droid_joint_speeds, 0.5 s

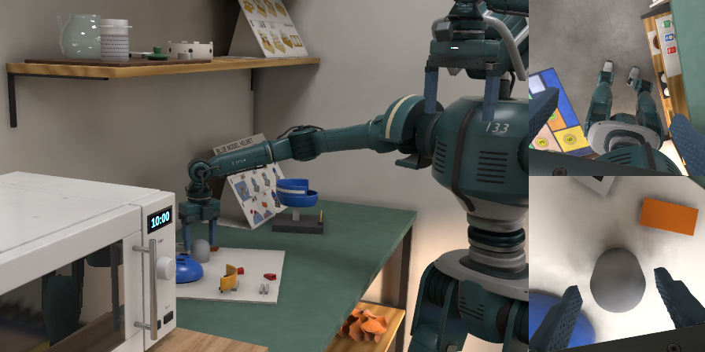R joints 47 72 -56 51 -94 77 63, 393 -657 60, 0 1 -100, -100 -3 0, 72. L joints 153 30 -111 97 -36 99 -119, 333 118 508, 0 0 -100, 0 -100 0, 110. Torso joints 493. Base. Camera 1262 796 619, -59 -78 -21, -80 60 2

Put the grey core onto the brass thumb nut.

[-0.04, -0.06, -0.01, -0.08, 0.01, -0.07, -0.04, 0.34, 0.00, 0.00, 0.00, 0.00, 0.00, 0.00, 0.00, 0.00, 0.000, 0.000, 0.000, 0.000]
